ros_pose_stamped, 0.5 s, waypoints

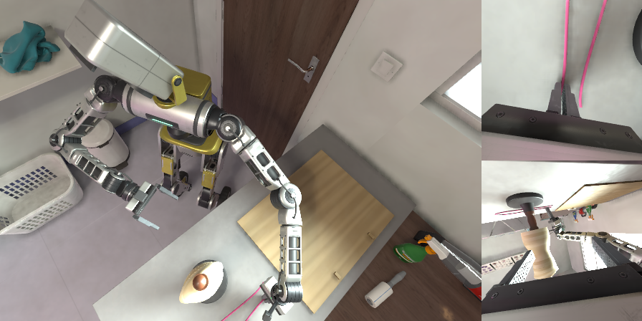R 349 87 979, 12 97 -21, -99 12 0, 110. L 494 536 815, 21 -15 -97, -58 -82 0, 5. Base. Camera 489 351 1827, -45 -8 -89, -32 94 8
right_pose: {position: {x: 0.3492, y: 0.0870, z: 0.9791}, orientation: {x: -0.515, y: 0.581, z: 0.416, w: 0.474}}
right_gripper: {position: 0.1100}
left_pose: {position: {x: 0.4936, y: 0.5364, z: 0.8149}, orientation: {x: 0.945, y: -0.300, z: 0.123, w: 0.040}}
left_gripper: {position: 0.0047}
base: {forward: 0.0000, left: 0.0000, turn_left: 0.000}

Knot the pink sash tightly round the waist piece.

left_pose: {position: {x: 0.4920, y: 0.5353, z: 0.8723}, orientation: {x: 0.945, y: -0.300, z: 0.125, w: 0.041}}
left_gripper: {position: 0.0000}
